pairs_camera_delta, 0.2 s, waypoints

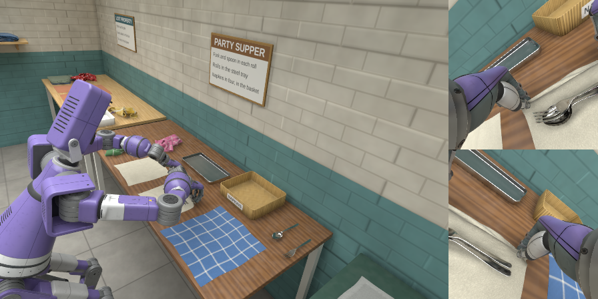R -157 258 1448, -7 88 46, 79 -24 57, 0, tips 14 38 125, 21 50 125, 4 48 126, -13 47 122. L -282 166 1582, -7 88 46, -79 24 -57, 0, tips 15 -37 126, 23 -48 125, 8 -48 126, -10 -43 56. Base. Camera 937, 7 -88 -46

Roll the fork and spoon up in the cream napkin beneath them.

R: position x=+0 y=-8 z=-7 rotation rx=+0.1 ry=+0.5 rz=+0.0 grip=+1 thumb thumb_x=+3 thumb_y=+27 thumb_z=-11 index index_x=-1 index_y=-14 index_z=-6 middle middle_x=+1 middle_y=-8 middle_z=-4 ring ring_x=+0 ring_y=+0 ring_z=+0 | L: position x=+0 y=+1 z=+1 rotation rx=+0.1 ry=-0.1 rz=+0.2 grip=+1 thumb thumb_x=+2 thumb_y=-28 thumb_z=-11 index index_x=-3 index_y=+10 index_z=-5 middle middle_x=-4 middle_y=+11 middle_z=-7 ring ring_x=+0 ring_y=+0 ring_z=+0 | base forward=-1 left=+0 turn_left=+0.0
